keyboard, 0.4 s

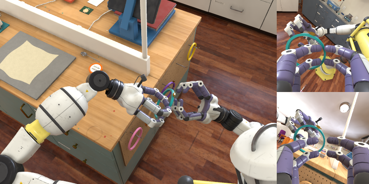R 140 1056 680, -85 -51 16, 39 -39 84, 28, tips 29 -27 211, 29 27 210, -29 27 211, -29 -27 210. L 85 1032 571, 84 51 -16, 8 -42 -90, 7, tips 29 17 210, 29 -15 211, -29 -17 211, -29 17 210. Camera 2016, -3 83 55, 100 4 0

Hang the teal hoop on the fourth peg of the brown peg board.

R> a33 r20 w5 L> x7
